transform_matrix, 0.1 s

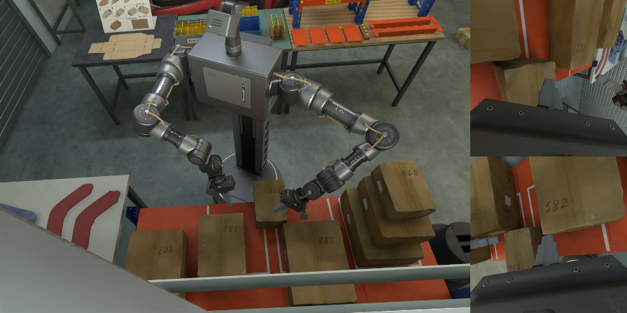R 496 162 194, 27 47 -84, 45 -83 -32, 0. L 434 357 164, 36 -57 -74, 11 -76 64, 0. Base. Camera 899 447 1318, -47 -27 -84, -42 91 -6
right matrix: 0.851 0.450 0.271 0.496 0.291 -0.833 0.470 0.162 0.438 -0.321 -0.840 0.194; gripper: 0.000
left matrix: 0.926 0.110 0.362 0.434 0.313 -0.759 -0.570 0.357 0.212 0.641 -0.737 0.164; gripper: 0.000
base: 0.000 0.000 0.000

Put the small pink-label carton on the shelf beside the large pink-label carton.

right matrix: 0.851 0.450 0.270 0.498 0.291 -0.833 0.470 0.162 0.437 -0.322 -0.840 0.194
left matrix: 0.924 0.117 0.365 0.435 0.320 -0.758 -0.568 0.356 0.210 0.642 -0.738 0.163
base: -0.042 -0.002 0.083
